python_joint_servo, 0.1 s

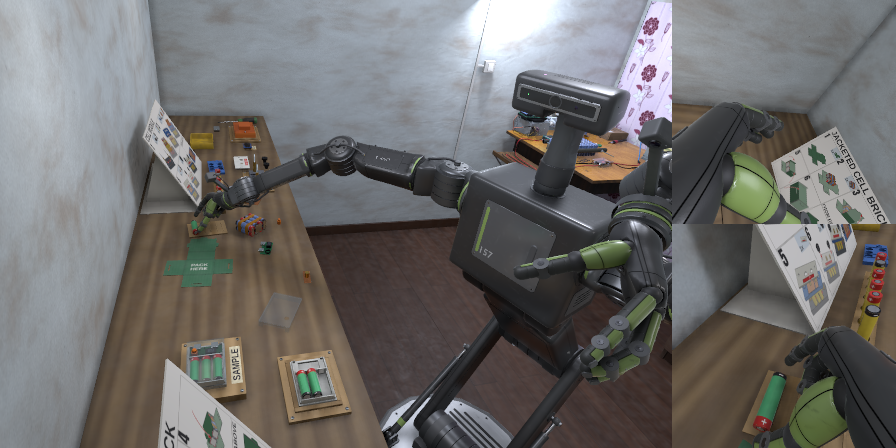R joints 89 70 -125 48 -123 33 -50, 492 -788 38, 59 -15 -79, -24 -97 0, 53, tips 15 1 125, 15 93 125, 6 44 74, -10 40 66, -22 39 59. L joints 131 60 -83 120 67 -97 144, 475 258 475, 79 -39 -48, -39 -92 10, 96, tips 15 12 123, 21 -106 124, 4 -106 125, -13 -107 122, -28 -104 102. Torso joints 382. Base. Camera 871 390 755, -53 -68 -51, -81 57 8
right.servo_j([1.548, 1.224, -2.174, 0.836, -2.139, 0.584, -0.866])
right.gripper.move(0.053)
right.move_thumb(0.015, 0.001, 0.125)
right.move_index(0.015, 0.093, 0.125)
right.move_middle(0.006, 0.044, 0.074)
right.move_ring(-0.010, 0.040, 0.066)
right.move_little(-0.022, 0.039, 0.059)
left.servo_j([2.282, 1.050, -1.448, 2.099, 1.174, -1.692, 2.507])
left.gripper.move(0.096)
left.move_thumb(0.015, 0.012, 0.123)
left.move_index(0.021, -0.106, 0.124)
left.move_middle(0.004, -0.106, 0.125)
left.move_ring(-0.013, -0.107, 0.122)
left.move_little(-0.028, -0.104, 0.102)
torso.move(0.382)
base.move(0.000, 0.000, 0.000)

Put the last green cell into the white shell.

right.servo_j([1.479, 1.175, -2.172, 0.760, -2.109, 0.532, -0.851])
right.gripper.move(0.052)
right.move_thumb(0.015, 0.002, 0.125)
right.move_index(0.015, 0.092, 0.125)
right.move_little(-0.021, 0.039, 0.059)
left.servo_j([2.283, 1.051, -1.447, 2.100, 1.175, -1.692, 2.506])
